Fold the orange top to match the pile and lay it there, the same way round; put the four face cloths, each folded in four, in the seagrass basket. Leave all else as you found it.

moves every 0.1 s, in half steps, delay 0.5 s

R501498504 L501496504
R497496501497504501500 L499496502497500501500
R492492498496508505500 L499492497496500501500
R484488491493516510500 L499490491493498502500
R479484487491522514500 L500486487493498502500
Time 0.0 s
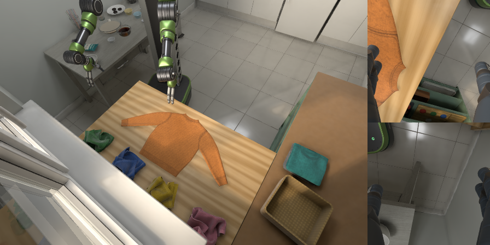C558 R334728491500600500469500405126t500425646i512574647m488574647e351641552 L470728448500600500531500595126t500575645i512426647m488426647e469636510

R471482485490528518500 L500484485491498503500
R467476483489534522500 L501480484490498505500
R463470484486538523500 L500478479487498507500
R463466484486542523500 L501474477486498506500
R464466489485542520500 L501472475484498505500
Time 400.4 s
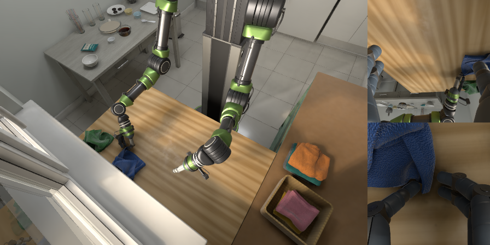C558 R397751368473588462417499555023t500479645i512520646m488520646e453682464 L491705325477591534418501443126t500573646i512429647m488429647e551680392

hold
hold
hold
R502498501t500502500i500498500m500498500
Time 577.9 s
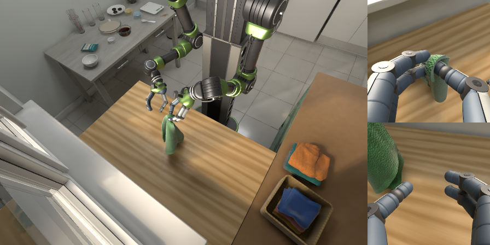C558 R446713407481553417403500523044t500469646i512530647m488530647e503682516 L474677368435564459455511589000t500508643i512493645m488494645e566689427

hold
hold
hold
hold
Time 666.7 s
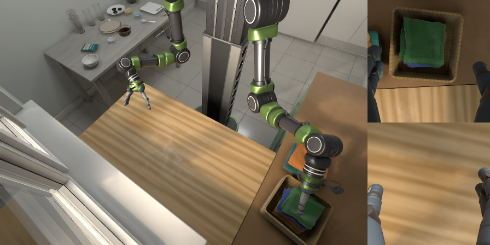C558 R417719420486585449403500526126t500425646i512574647m488574647e481689494 L604694286530592473433500426126t500573646i512428647m488428647e578680388

hold
hold
L500496508501500498500
L497494516
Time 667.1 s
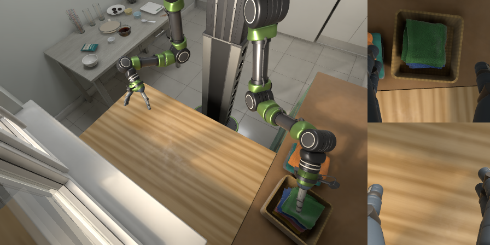C558 R417719420486585449403500526126t500425646i512574647m488574647e481689494 L604693288533589470433500426126t500575646i512426647m488426647e577682392

L492492525500500494500
L490490532500500494500
L487488540500502492500
L486486546501502490500
L484486552502502488500
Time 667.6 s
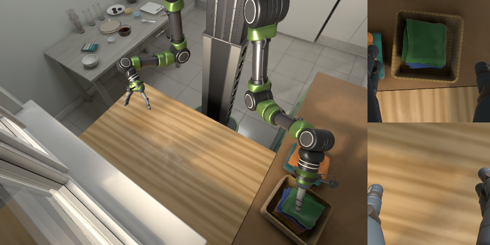C558 R417719420486585449403500526126t500425646i512574647m488574647e481689494 L603693288534589469433500426126t500575646i512426647m488426647e576682393

L481484555502500488500
L482484557502500488500
L482482557502500488500
L482482557502500488500
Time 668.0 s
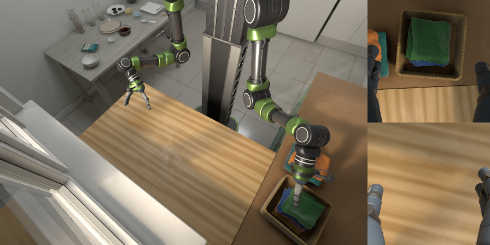C558 R417719420486585449403500526126t500425646i512574647m488574647e481689494 L602692293536588469432502426126t500575646i512426647m488426647e575684397

L482484557502500488500
L482484557502502488500
L482484557502502488500
L483484555502502488500
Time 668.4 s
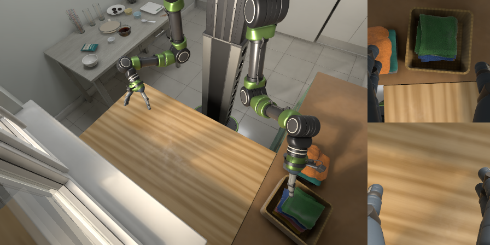C558 R417719420486585449403500526126t500425646i512574647m488574647e481689494 L599690301542585470432507427126t500575646i512426647m488426647e572686403

L484484552502500488500
L486486546501500490500
L487488540501500490500
L490490532
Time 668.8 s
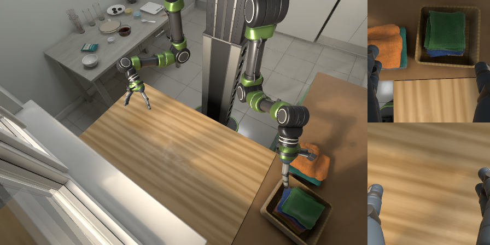C558 R416719420486585449403500526126t500425646i512574647m488574647e481689494 L596687310548582470433513427126t500575646i512426647m488426647e570688410

L494494527502500494500
hold
L499498510501500498500
hold
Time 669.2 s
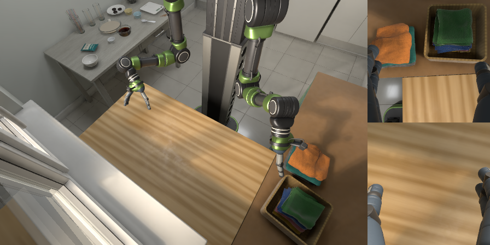C558 R416719420486585449403500526126t500425646i512574647m488574647e481689494 L594685319553579470433518428126t500575646i512426647m488426647e568689417

hold
hold
hold
hold
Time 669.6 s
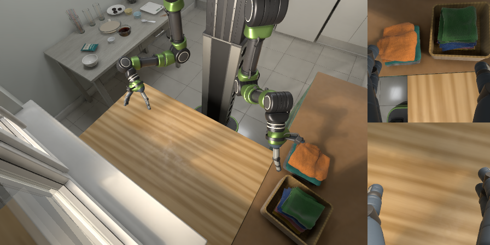C558 R416719420486585449403500526126t500425646i512574647m488574647e481689494 L592683324556577470434521428126t500575646i512426647m488426647e567689421

L502500501
hold
hold
hold
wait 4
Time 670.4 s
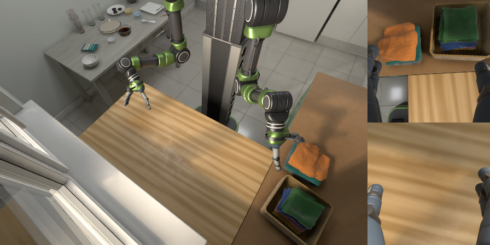C558 R416719420486585449403500526126t500425646i512574647m488574647e481689494 L592683324556577471434521428126t500575646i512426647m488426647e567689421

hold
hold
hold
hold
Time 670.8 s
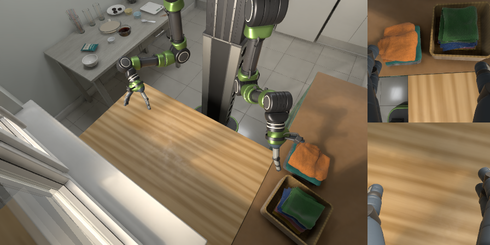C558 R416719420486585449403500526126t500425646i512574647m488574647e481689494 L592683324556577471434521428126t500575646i512426647m488426647e567689421

hold
hold
hold
hold
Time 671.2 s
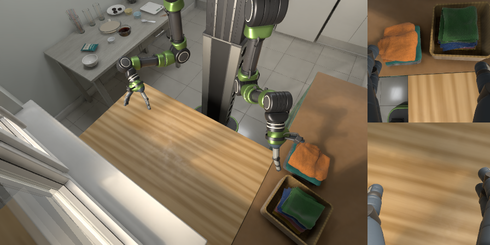C558 R416719420486585449403500526126t500425646i512574647m488574647e481689494 L592683324556577471434521428126t500575646i512426647m488426647e567689421

done
